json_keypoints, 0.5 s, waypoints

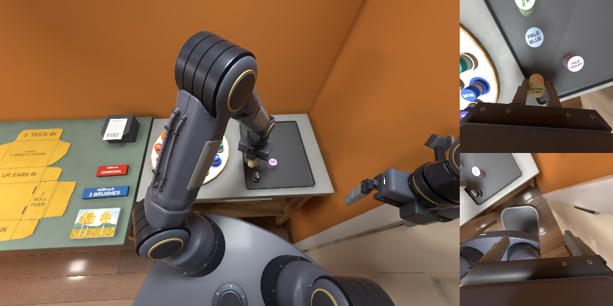R 261 -229 313, 0 0 -100, 0 -100 0, 110. L 413 83 71, 0 0 -100, -5 -100 0, 31. Base. Head 22 58. Camera 36 25 729, 49 20 -85, 38 -93 0
{"right": {"points": [261.5, -229.6, 433.3, 261.2, -164.4, 313.4, 261.2, -294.4, 313.2]}, "left": {"points": [413.1, 83.3, 191.5, 411.6, 58.2, 71.5, 414.3, 108.7, 71.5]}, "base": [0.0, 0.0, 0.000], "head": [0.386, 1.015]}

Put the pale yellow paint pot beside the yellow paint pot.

{"right": {"points": [261.4, -229.1, 433.4, 261.3, -163.9, 313.5, 261.3, -293.9, 313.3]}, "left": {"points": [424.6, 177.3, 227.8, 424.4, 156.9, 107.8, 424.4, 197.6, 107.8]}, "base": [-0.2, 0.0, 0.000], "head": [0.385, 1.014]}
